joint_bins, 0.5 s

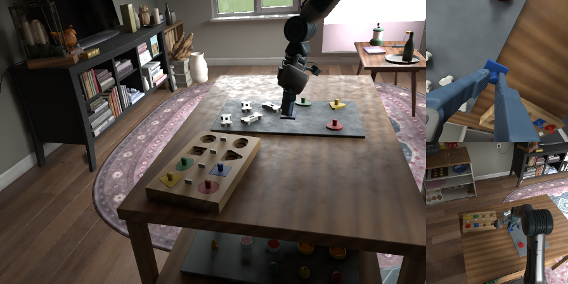R joints 11 32 108 11 34 -31, 574 -82 90, 12 9 -99, -19 98 6, 15. Torso joints 153. Base. Camera 483 920 529, 29 -83 -47, -96 -28 -8

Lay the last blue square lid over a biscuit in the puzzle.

98 159 66 115 154 184 35 128 128 128 128
